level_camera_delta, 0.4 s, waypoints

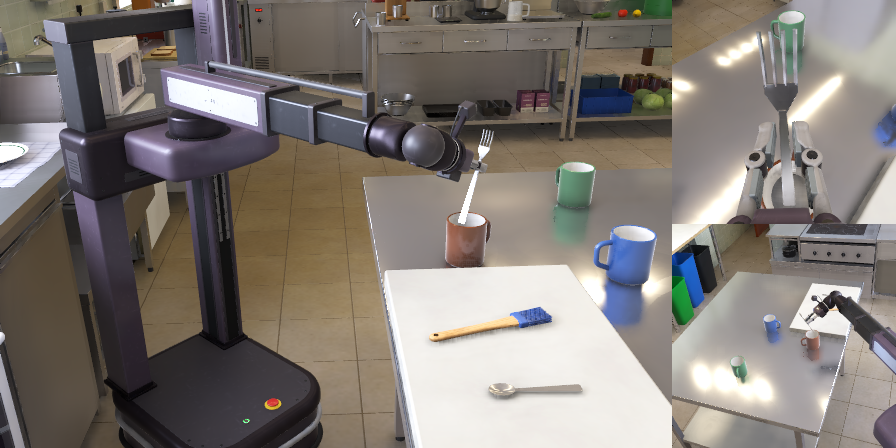R 265 433 1264, 62 42 66, 73 1 -69, 13. Camera 1517, -1 40 92, 100 2 0

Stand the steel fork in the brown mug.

R500546500501500499487
